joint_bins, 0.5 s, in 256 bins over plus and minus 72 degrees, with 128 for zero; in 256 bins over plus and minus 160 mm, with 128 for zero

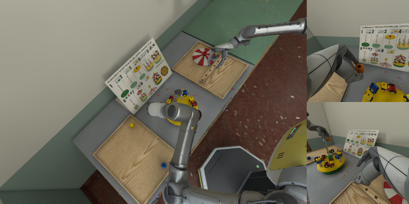R joints 26 76 -39 105 126 -34 -14, 569 -310 173, -15 64 -75, 89 41 18, 21, tips 14 24 134, 17 77 135, 7 47 80, -11 43 71. L joints 34 28 -41 119 6 -98 98, 646 123 217, 27 -34 -90, -81 -58 -2, 16, tips 15 -27 134, 16 -70 135, 8 -49 68, -11 -47 60. Torso joints 822. Base. Camera 340 355 1013, 38 -27 -89, -75 -65 -13

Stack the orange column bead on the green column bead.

128 128 128 128 128 128 128 53 128 128 128 128 128 128 128 128 128 128 128 128 139 118 123 141 138 115 121 1 127 128 128 128 128 128 128 128 128 128 128 128 128 128 128 128
